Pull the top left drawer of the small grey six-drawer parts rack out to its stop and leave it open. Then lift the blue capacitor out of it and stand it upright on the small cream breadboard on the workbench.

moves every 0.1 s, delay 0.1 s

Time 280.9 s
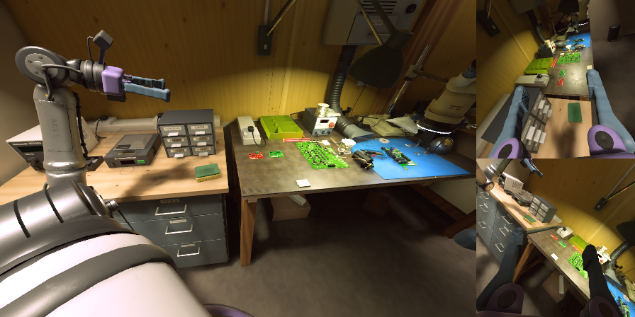C537 R583547285438507578575473561100e607607194 L454530368586529542543503410100e397587314

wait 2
L502500500
L504500501
L507499502499501501500e502497506
L510498502499501502500e503495509
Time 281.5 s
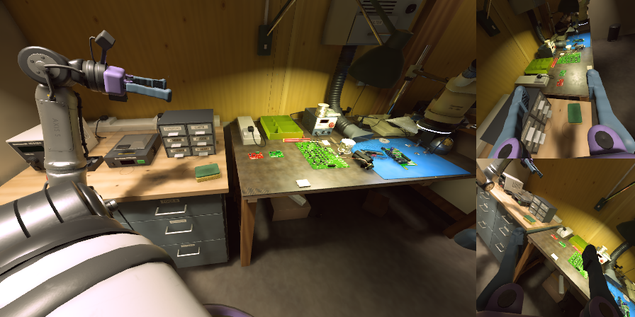C537 R583547285438507578575473561100e607607194 L456530368586530541542503409100e397587316

L513498502499501502500e502495508
L515499502499501502500e503494509
L517499502499500502500e505493511
L520498502499500503500e504491512
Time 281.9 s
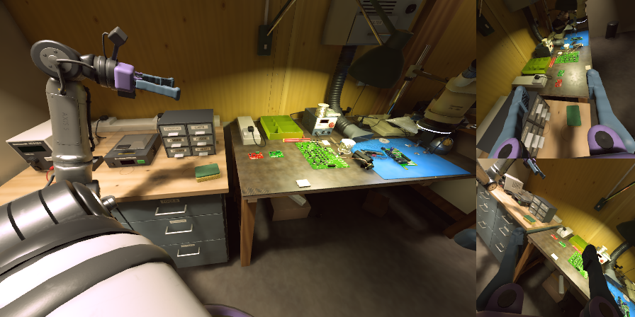C537 R583547285438507578575473561100e607607194 L462529369585534540541503409100e399584320

L521498502499500504500e504489513
L522498502499500504500e504487513
L523498502499500504500e505486514
L524499502499499505500e504484514
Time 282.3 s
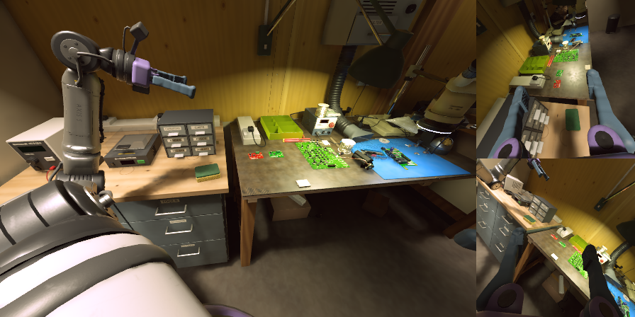C537 R583547285438507578575473561100e607607194 L472528370583540539541504409100e400579326

L523499502499498506500e502482513
L522499502500498506500e502481512
L521500502500497506500e503481512
L520501502500495507500e503480512
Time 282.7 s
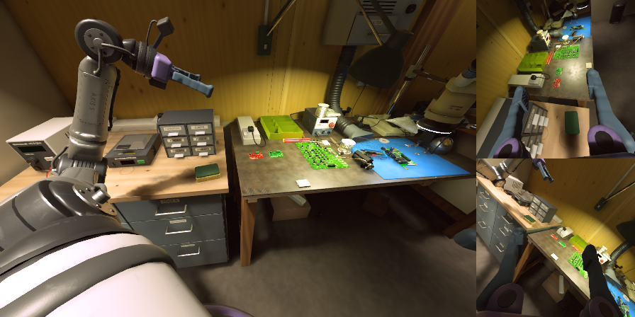C537 R583547285438507578575473561100e607607194 L482528371577548541544507410100e401570331

L517502503501494507500e501478509
L514502504501494506500e498478506
L511503505501493506500e498478505
L507504506502491507500e496478503
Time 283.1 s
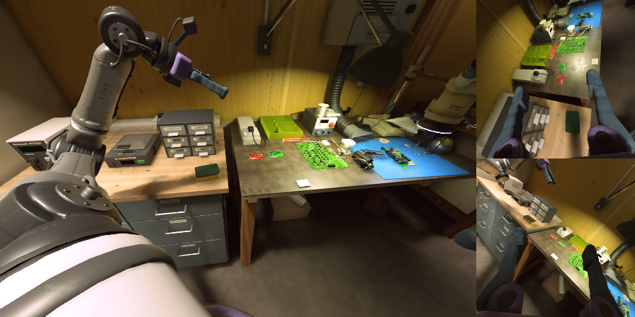C537 R583547285438507578575473561100e607607194 L489529373567555549551513415100e401559334

L504505508502490506500e495479501
L499506509502489505500e494478498
L495507511502488505500e492478496
L491507512503487505500e491481495
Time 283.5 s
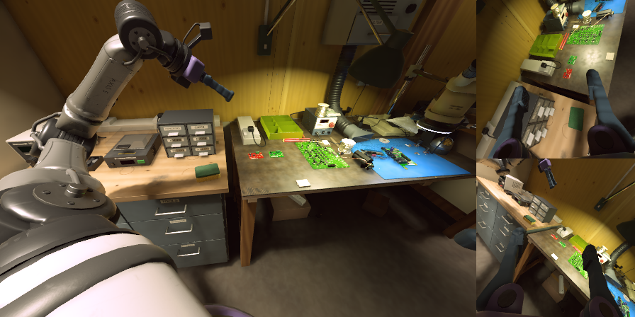C537 R583547285438507578575473561100e607607194 L489532377552559562564521426100e398550334

L486508513503487504500e488482492
L482509513502486503500e487484489
L478510513502485502500
L475511513502485501500e486487485
